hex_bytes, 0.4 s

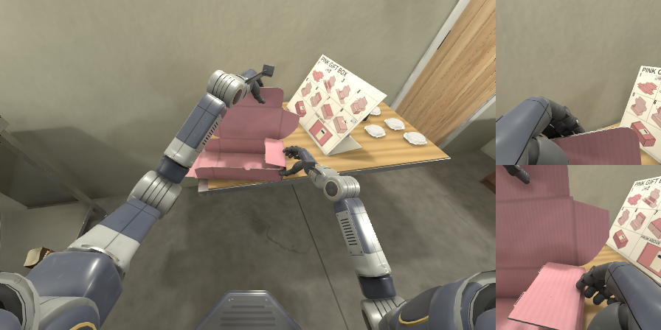R 137 516 462, -63 68 37, 26 -27 93, 77, tips 16 2 124, 22 95 125, 4 92 125, -12 88 122, -28 90 109. L 47 322 610, 49 77 40, 12 39 -91, 40, tips 15 -19 124, 21 -74 126, 4 -74 126, -12 -75 122, -27 -77 109. Base. Head 0 49. Camera 1366, 0 75 66, 100 0 0

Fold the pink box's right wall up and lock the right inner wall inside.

7FA7EC81C8008008003938008008008008008008008008008008008008008008008329C86EB87882582B945800800800800800800800800800800800800800800800800800800800800
